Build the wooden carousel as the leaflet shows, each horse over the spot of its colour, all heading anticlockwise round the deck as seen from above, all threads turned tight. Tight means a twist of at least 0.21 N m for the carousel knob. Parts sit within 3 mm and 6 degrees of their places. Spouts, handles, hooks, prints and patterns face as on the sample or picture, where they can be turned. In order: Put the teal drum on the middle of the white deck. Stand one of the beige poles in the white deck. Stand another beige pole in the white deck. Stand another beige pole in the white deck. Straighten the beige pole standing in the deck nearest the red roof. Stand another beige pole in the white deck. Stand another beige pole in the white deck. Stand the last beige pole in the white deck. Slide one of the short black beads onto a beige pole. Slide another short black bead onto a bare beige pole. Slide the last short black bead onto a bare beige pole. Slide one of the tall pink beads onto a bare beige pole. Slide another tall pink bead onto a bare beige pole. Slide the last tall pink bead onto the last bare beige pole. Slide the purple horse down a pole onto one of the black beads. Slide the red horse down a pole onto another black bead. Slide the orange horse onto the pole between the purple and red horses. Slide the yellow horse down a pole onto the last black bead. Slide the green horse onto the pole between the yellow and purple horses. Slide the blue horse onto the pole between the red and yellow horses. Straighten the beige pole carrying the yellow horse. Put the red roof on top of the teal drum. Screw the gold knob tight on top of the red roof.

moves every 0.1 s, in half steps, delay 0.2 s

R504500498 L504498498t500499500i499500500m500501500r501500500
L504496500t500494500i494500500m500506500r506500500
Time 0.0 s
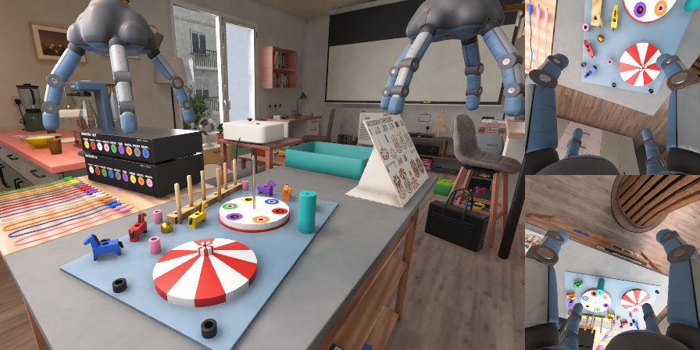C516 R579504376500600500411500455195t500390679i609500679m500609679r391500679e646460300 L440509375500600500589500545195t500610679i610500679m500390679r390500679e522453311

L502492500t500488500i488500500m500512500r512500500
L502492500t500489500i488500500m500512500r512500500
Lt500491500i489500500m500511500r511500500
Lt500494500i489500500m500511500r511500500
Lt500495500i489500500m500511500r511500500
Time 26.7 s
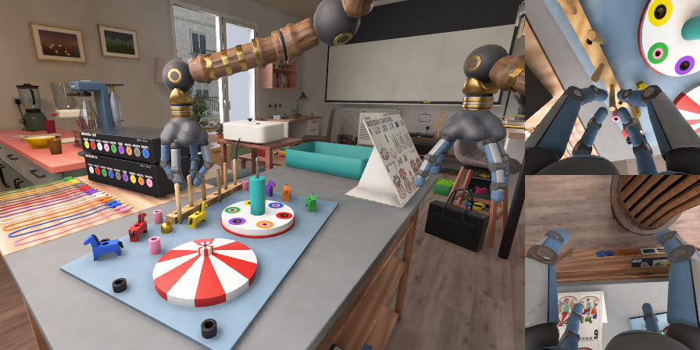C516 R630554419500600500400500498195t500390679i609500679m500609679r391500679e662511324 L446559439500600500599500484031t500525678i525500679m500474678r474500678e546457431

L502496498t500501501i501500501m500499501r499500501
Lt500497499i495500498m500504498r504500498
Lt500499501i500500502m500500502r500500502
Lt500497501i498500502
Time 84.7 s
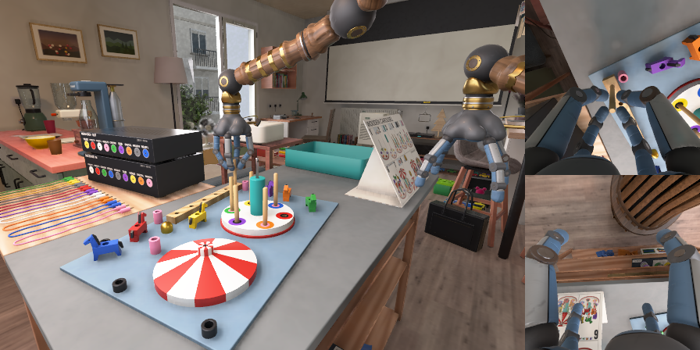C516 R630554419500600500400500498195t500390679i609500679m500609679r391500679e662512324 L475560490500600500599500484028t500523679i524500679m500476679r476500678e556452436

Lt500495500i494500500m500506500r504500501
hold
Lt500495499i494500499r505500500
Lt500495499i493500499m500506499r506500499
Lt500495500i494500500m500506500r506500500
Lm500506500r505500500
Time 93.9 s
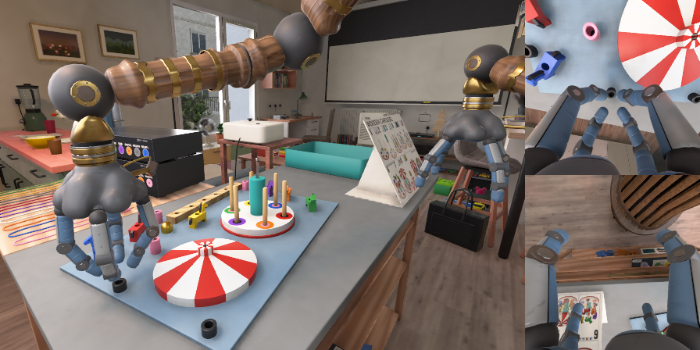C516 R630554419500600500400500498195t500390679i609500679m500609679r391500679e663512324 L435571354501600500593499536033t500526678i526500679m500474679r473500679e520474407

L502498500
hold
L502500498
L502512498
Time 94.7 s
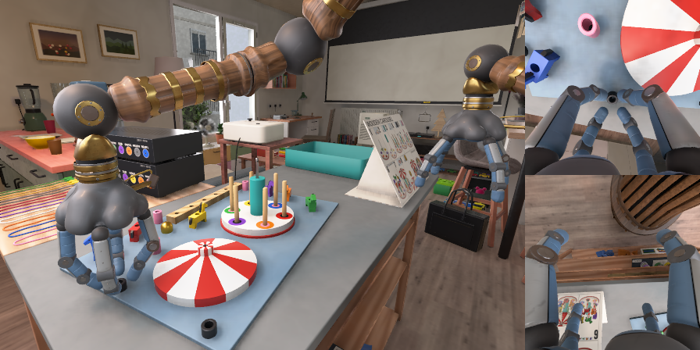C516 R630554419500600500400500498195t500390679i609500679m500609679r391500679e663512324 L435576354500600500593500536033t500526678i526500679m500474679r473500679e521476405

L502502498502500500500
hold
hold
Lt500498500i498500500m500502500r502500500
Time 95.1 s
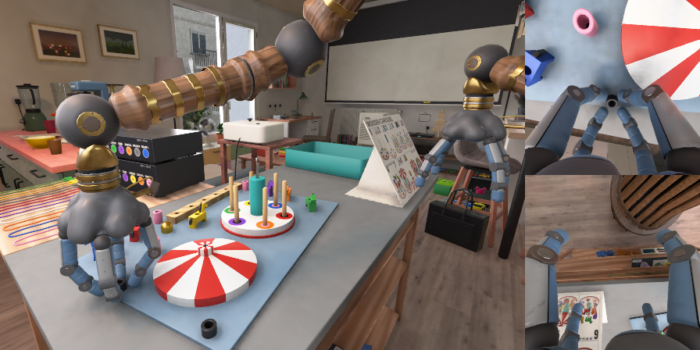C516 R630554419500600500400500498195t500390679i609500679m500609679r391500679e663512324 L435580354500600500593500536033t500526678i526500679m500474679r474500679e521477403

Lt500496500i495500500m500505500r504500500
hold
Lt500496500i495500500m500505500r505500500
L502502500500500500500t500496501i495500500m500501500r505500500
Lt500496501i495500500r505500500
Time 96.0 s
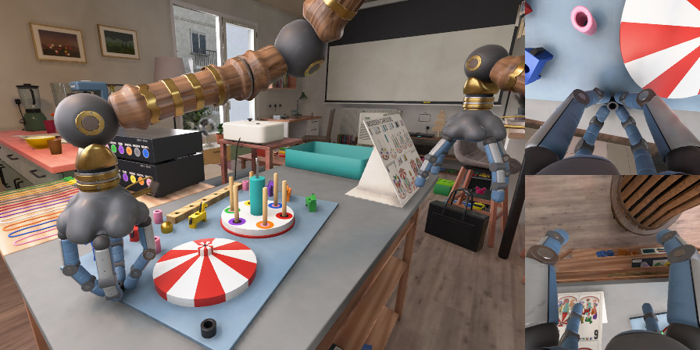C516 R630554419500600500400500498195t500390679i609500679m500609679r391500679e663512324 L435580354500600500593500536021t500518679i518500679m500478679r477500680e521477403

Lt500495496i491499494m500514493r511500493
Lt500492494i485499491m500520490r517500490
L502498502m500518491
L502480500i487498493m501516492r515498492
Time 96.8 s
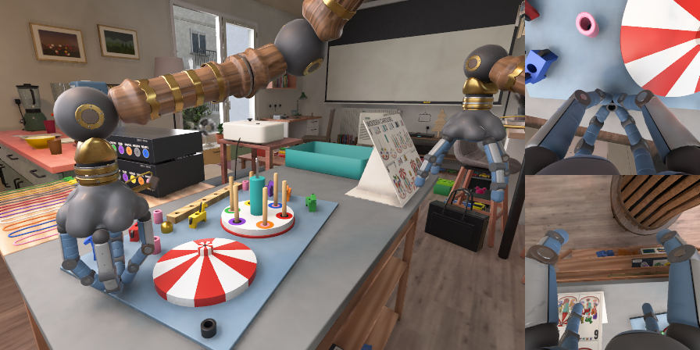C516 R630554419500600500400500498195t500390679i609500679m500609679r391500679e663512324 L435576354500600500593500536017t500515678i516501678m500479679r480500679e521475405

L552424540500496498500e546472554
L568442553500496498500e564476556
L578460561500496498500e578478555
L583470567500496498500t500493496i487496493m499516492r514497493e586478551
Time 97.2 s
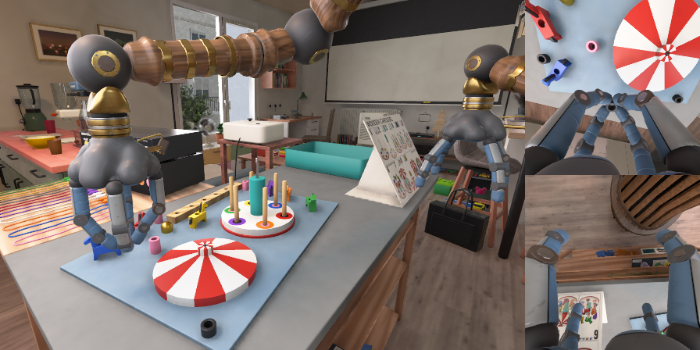C516 R630554419500600500400500498195t500390679i609500679m500609679r391500679e663512324 L442558360499600500593501537017t500515678i516501678m500479679r480500679e528469416

L585476567500494498500e590476547
L585476567500494498500e592472545
L587476567500496498500e592468541
L587476567500496498500
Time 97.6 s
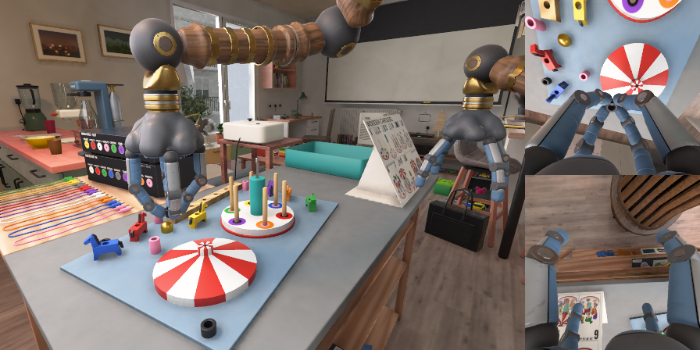C516 R630554419500600500400500498195t500390679i609500679m500609679r391500679e663511324 L459551374499600501591501541017t500515678i516501678m500478679r480500679e547464428

L585476567500496498500
L585476567500494498500
L585476569e593454521
L585476567500496498500t500494497m500517491r515496492e593450517
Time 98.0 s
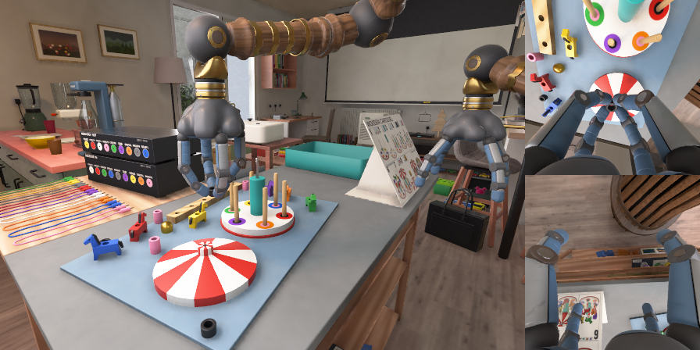C516 R630554419500600500400500498195t500390679i609500679m500609679r391500679e663512324 L477546389499600500590501544017t500515678i516500678m500478679r480500679e569457435

L583476567500496498500e594450510
L584478565500494498500
L584484565
L578506561500496500500
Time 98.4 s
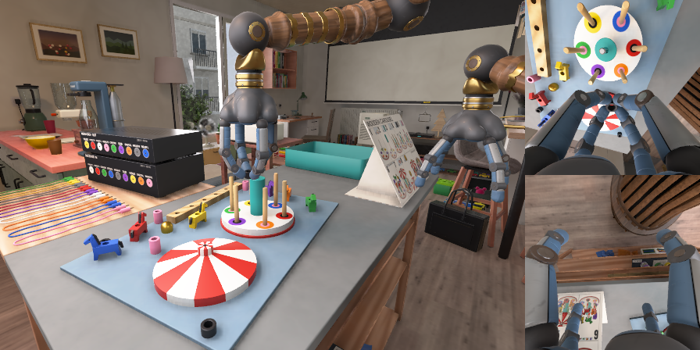C516 R630554419500600500400500498195t500390679i609500679m500609679r391500679e663512324 L493541403499600500588501547017t500515678i516500678m500478679r480500679e591446439

L568530553500496500500
L543542532500498498500
L519540513
L502524502
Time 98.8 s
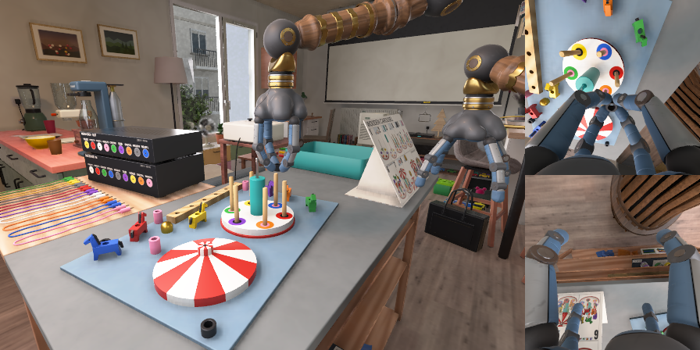C516 R630554419500600500400500498195t500390679i609500679m500609679r391500679e662511324 L511541417499600500587501550017t500515678i516500678m500478679r480500679e610440437

L500506498
hold
Lt500495497i487495493m499518490
hold
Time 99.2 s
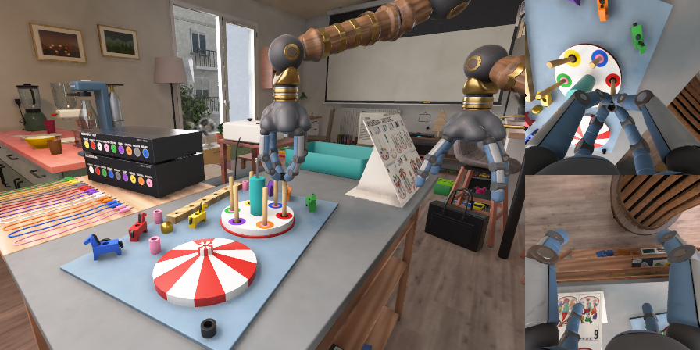C516 R630554419500600500400500498195t500390679i609500679m500609679r391500679e662511324 L514548420500600500586500550017t500515678i516500678m500478679r480500679e611442435

L504500502
L504502504
L506502506
L506502504
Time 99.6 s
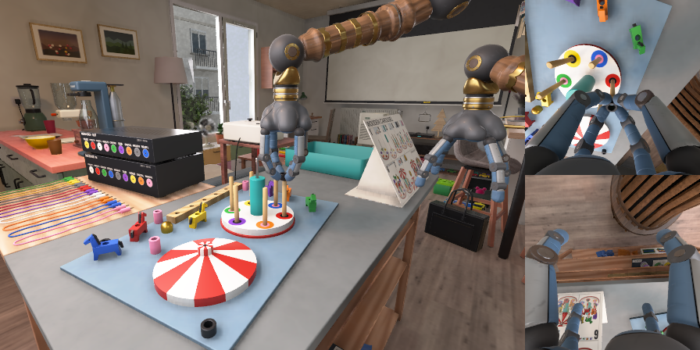C516 R630554419500600500400500498195t500390679i609500679m500609679r391500679e662511324 L515548421500600500586500550017t500515678i516500678m500478679r480500679e611442435

L504504502e500496502
L502506500
L502506498
L502506498t500496498r515495492
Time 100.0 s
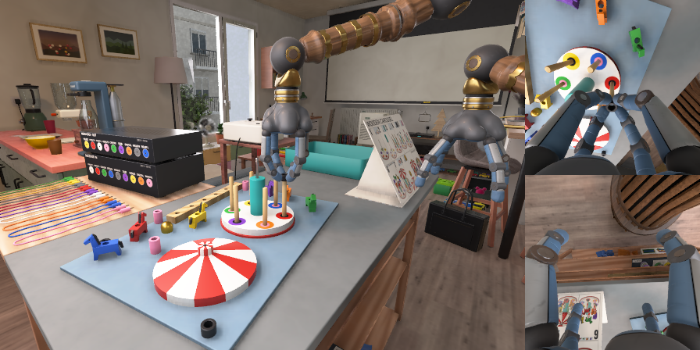C516 R630554419500600500400500498195t500390679i609500679m500609679r391500679e662512324 L515549422500600500586500550017t500515678i516500678m500478679r480500679e612442435

L502504498
hold
Li487495493m500519490
hold
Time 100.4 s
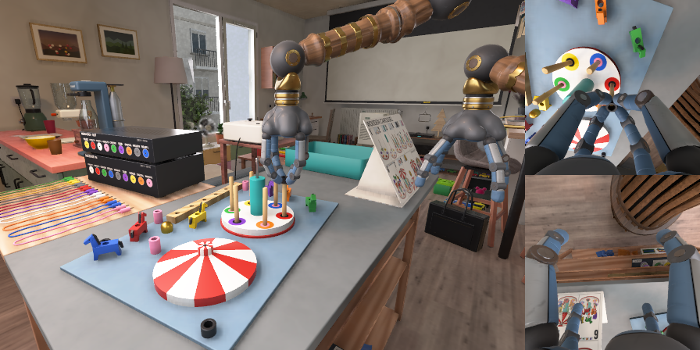C516 R630554419500600500400500498195t500390679i609500679m500609679r391500679e662512324 L515551422500600500586500550017t500515678i516500678m500478679r480499679e611443435

L502500498
L500508500
L500520500t500496498m499519489
L502534498
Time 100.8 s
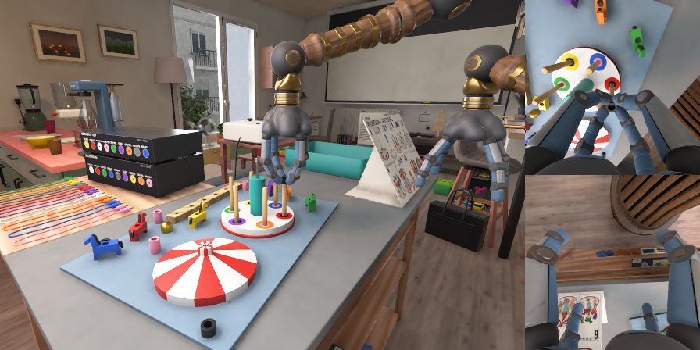C516 R630554419500600500400500498195t500390679i609500679m500609679r391500679e662512324 L515551422500600500586500550017t500515678i516500678m500478679r480499679e611443435

L502548498i487494493
L502556498r514495492
L502558498
L502554498e488526492
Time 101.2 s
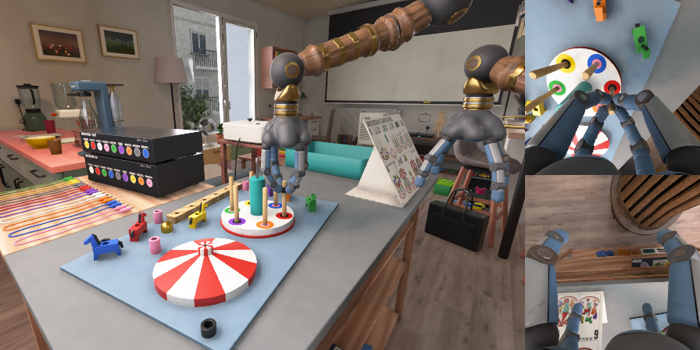C516 R630554419500600500400500498195t500390679i609500679m500609679r391500679e662512324 L515559422500600500586500550017t500515678i516500678m500479679r480499679e610447434

L502548498
L502534498
L502520498
hold
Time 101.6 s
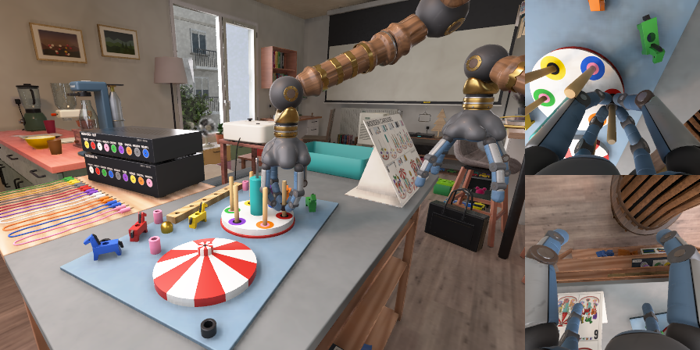C516 R630554419500600500400500498195t500390679i609500679m500609679r391500679e662512324 L515570422500600500586500550017t500515678i516500678m500479679r480499679e607453432

L502500498
hold
hold
Lt500498499i493497496m500510495r507498496
Lt500501500i499500500m500501500r501500500
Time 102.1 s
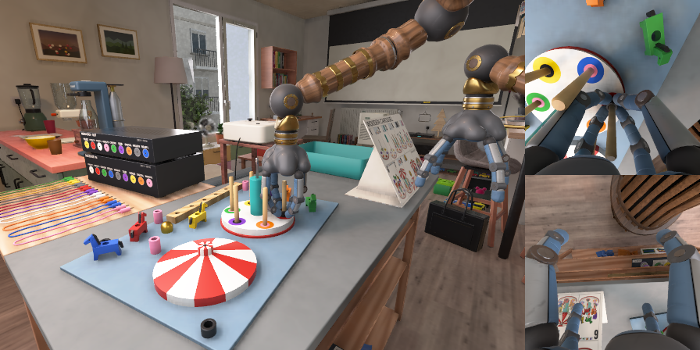C516 R630554419500600500400500498195t500390679i609500679m500609679r391500679e662512324 L515574422500600500586500550017t500515678i516500678m500479679r480499679e607455431

Li501500500m500499500r499500500
Lt500502500i502500500m500499500r499500500
Lt500502499i502499499m500498499r498499499
Lt500503500i503499500m500498500r497499500
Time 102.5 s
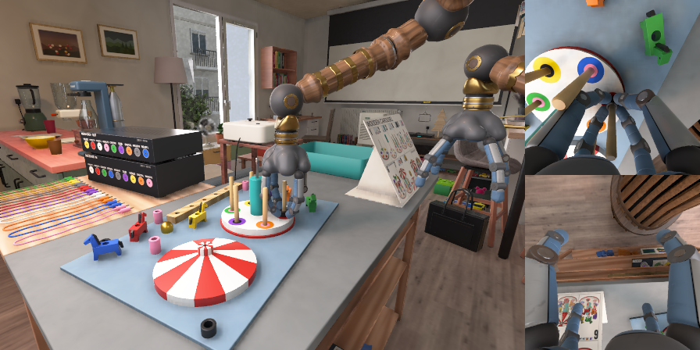C516 R630554419500600500400500498195t500390679i609500679m500609679r391500679e662512324 L515574422500600500586500550020t500516678i517501679m500477679r479500679e607455431

Lt500508500i508499500m500493499r493500499
Lt500507501m500495500r494500500
Lm500497500r498501500
Lt500503501m500501501
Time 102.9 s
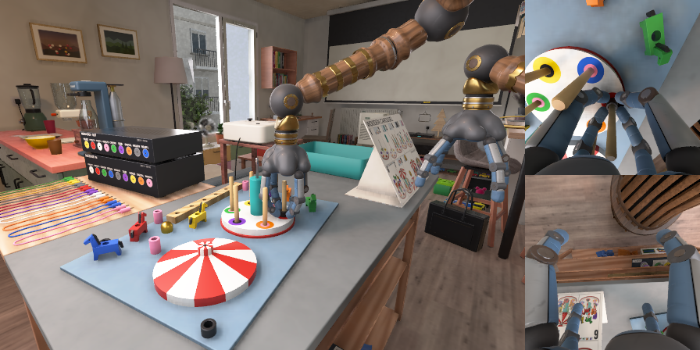C516 R630554419500600500400500498195t500390679i609500679m500609679r391500679e662512324 L515574422500600500586500550026t500520678i520500678m500475679r476499679e607455431

L500496494m500502500
L498490488i501500501
L498480488
L500466494m500501500
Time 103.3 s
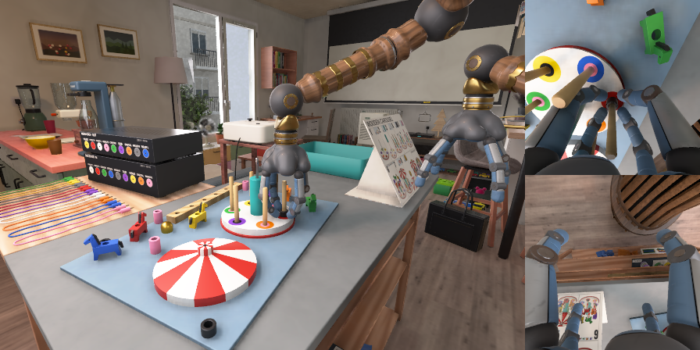C516 R630554419500600500400500498195t500390679i609500679m500609679r391500679e662512324 L515574421500600500586500550034t500526679i526500678m500473679r474500679e607455431

L502446498
L502424498
L502410498e513448520
L502404498e511444520
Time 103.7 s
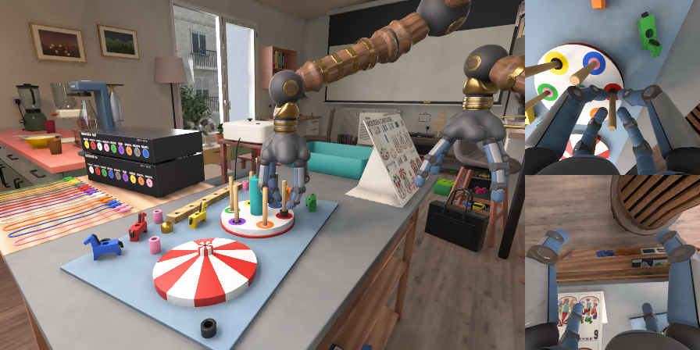C516 R630554419500600500400500498195t500390679i609500679m500609679r391500679e662512324 L515567420500600500586500550033t500526679i527500679m500473679r474500679e608452432

L493418480500498500500e501458516
L482442449500494500500
L471474423500492500500
L465506407498492500500
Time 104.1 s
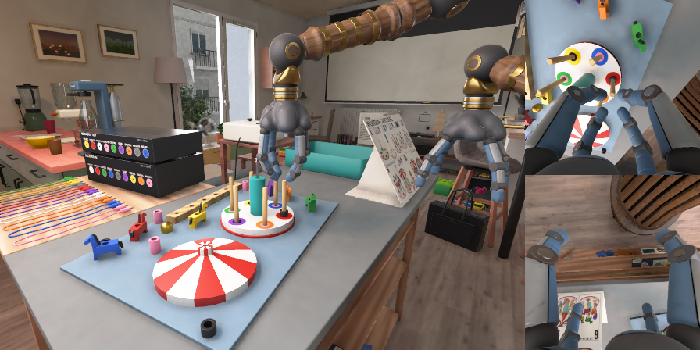C516 R630554419500600500400500498195t500390679i609500679m500609679r391500679e662512324 L514546418499600501586500551033t500526679i527500679m500474679r474500679e610442436

L464522403498490498500
L464526403500490498500
L464524403500490500500
L466524401500490502500e430548489
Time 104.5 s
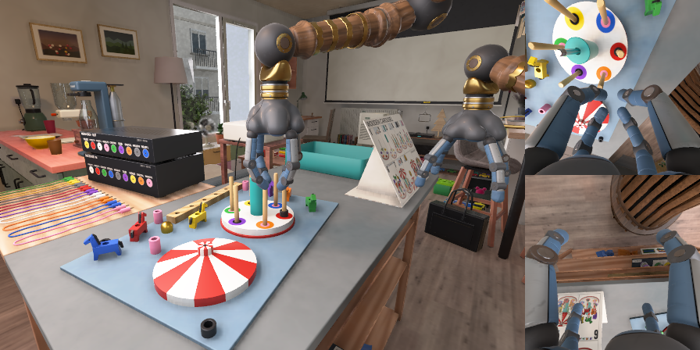C516 R630554419500600500400500498195t500390679i609500679m500609679r391500679e662512324 L506548398500600500582500557033t500526679i527500679m500474679r474500679e600448436

L466524401500490502500e425546485
L466524403500490500500
L464524403500490500500
L464524401500492500500
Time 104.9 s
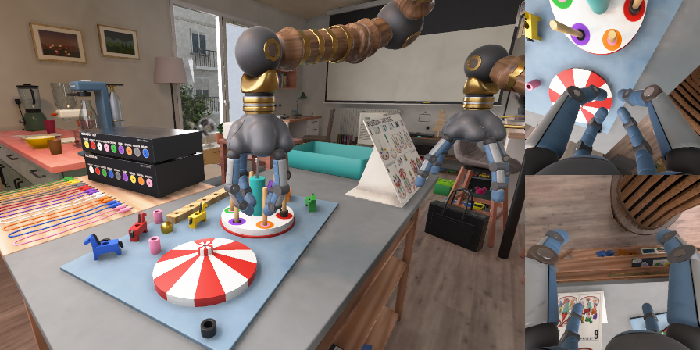C516 R630554419500600500400500498195t500390679i609500679m500609679r391500679e662512324 L499553379500600500578500562033t500526679i527500679m500474679r474500679e584459434

L466524401500492502500
L466524403500490502500
L466524403500490500500
L464524403500490500500e424542451
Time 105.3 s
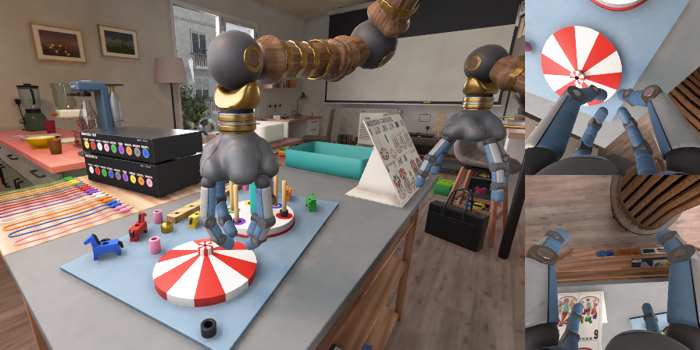C516 R630554419500600500400500498195t500390679i609500679m500609679r391500679e662511324 L490559355500600500573500568033t500526679i527500679m500474679r474500679e566471426

L469530411500492502500e434538450
L473540423498492502500
L482544445498494502500
L491542472
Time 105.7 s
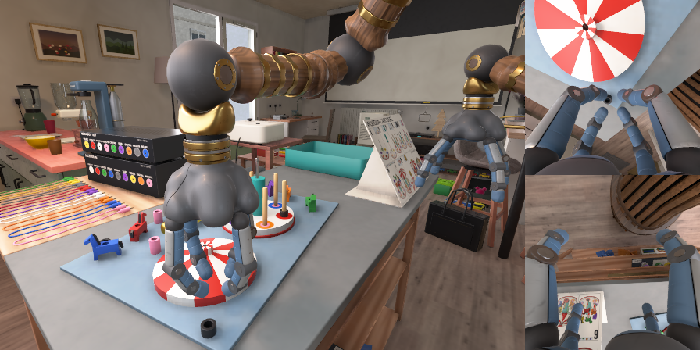C516 R630554419500600500400500498195t500390679i609500679m500609679r391500679e663512324 L482566336501600501568499573033t500526679i526500679m500474679r474500679e550481415

L498530490
L502512496
hold
hold
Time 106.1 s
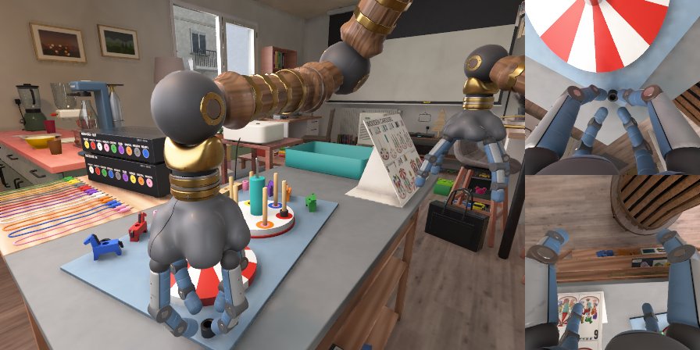C516 R630554419500600500400500498195t500390679i609500679m500609679r391500679e663512324 L480574330500600500567500574033t500526679i526500679m500474679r474500679e545486408

hold
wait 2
L502500500
hold
hold
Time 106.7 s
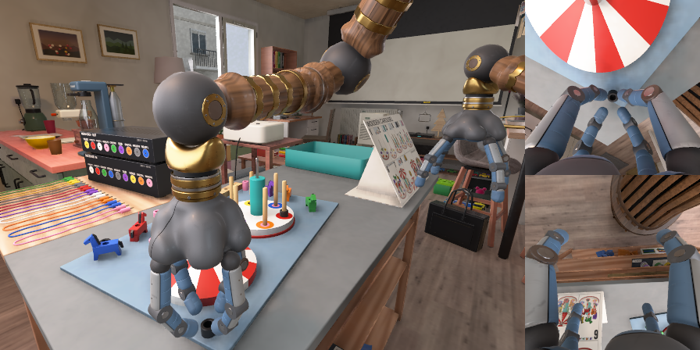C516 R630554419500600500400500498195t500390679i609500679m500609679r391500679e663512324 L480574330500600500567500574033t500526679i526500679m500474679r474500679e546486408

hold
L502510498
L502524498
L502526498
L502522498
